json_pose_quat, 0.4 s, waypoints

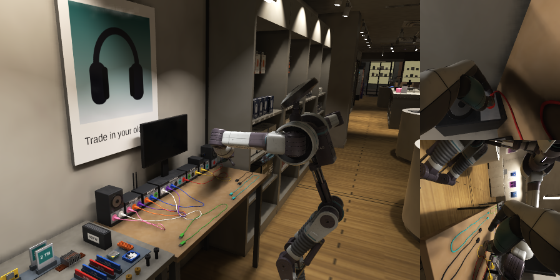R 417 -342 138, 61 44 -66, -50 86 12, 16, tips 21 33 153, 23 84 155, 9 54 92. L 804 -337 59, 75 -7 -65, -2 99 -12, 0, tips 19 -44 153, 24 -71 155, 9 -56 78. Base. Camera -318 1760 835, 49 -84 -24, -86 -50 1
{"right": {"position": [0.417, -0.342, 0.138], "rotation": [0.379, -0.214, 0.886, 0.157], "gripper": 0.016, "thumb": [0.021, 0.033, 0.153], "index": [0.023, 0.084, 0.155], "middle": [0.009, 0.054, 0.092]}, "left": {"position": [0.804, -0.337, 0.059], "rotation": [0.413, -0.032, 0.908, -0.052], "gripper": 0.000, "thumb": [0.019, -0.044, 0.153], "index": [0.024, -0.071, 0.155], "middle": [0.009, -0.056, 0.078]}, "base": [0.000, 0.000, 0.000]}

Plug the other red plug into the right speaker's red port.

{"right": {"position": [0.417, -0.342, 0.137], "thumb": [0.021, 0.032, 0.153], "middle": [0.009, 0.054, 0.093]}, "left": {"position": [0.809, -0.334, 0.059], "thumb": [0.022, -0.054, 0.151], "index": [0.025, -0.062, 0.153]}}
